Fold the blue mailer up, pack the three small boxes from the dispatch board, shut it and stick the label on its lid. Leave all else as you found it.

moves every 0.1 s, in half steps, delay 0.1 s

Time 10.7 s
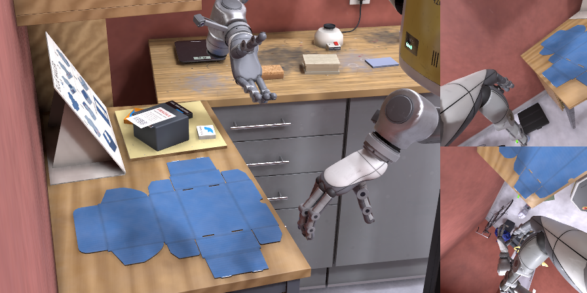C529 R500635577506461408524590463104t509490633i525612635m506613635r489613631e514626717 L548681507500600500596500528104t509510633i525388635m506387635r489387631e653615478

R411584442505580353500
R426590464503574352500
R423568508499570363500
R423546545499564376500e506520501
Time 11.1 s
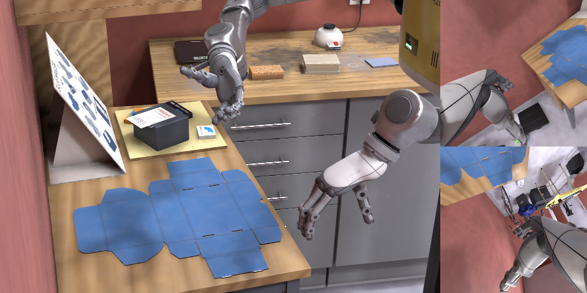C529 R477654571432500427568535436104t509490633i525612635m506613635r489613631e514639708 L548682507500600501596500528104t509510633i525388635m506387635r489387631e653615478

R440538561498558385500e505506512
R460536560497552392500e503502511
R476534557499546402500e504502514
R487544557504540413500e504502514
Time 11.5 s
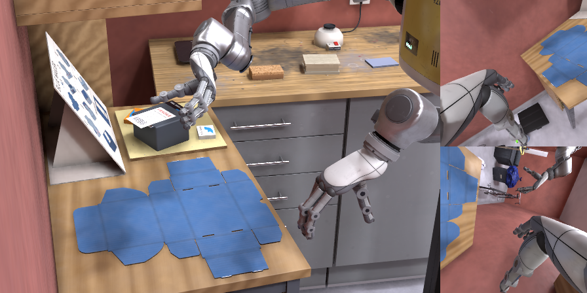C529 R467665584433558454546484412104t509490633i525612635m506613635r489613631e515640712 L548681507500600500596500528104t509510633i525388635m506387635r489387631e653615478

R499568556513534425500e502502508
R508588557522528434500e502504501
R519588553524520443500e500504496
R529578547523516449500e499504493
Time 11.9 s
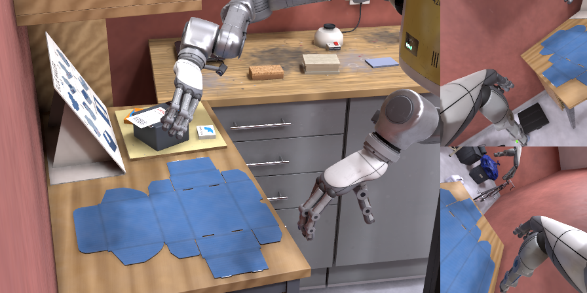C529 R468681595460588474519480404104t509490633i525612635m506613635r489613631e516641714 L548681507500600500596500528104t509510633i525388635m506387635r489387631e653615478

R532562542522512455500e498500495
R533548536518510462500e498502492
R529536530515508467500e499504493
R526524523512504474500
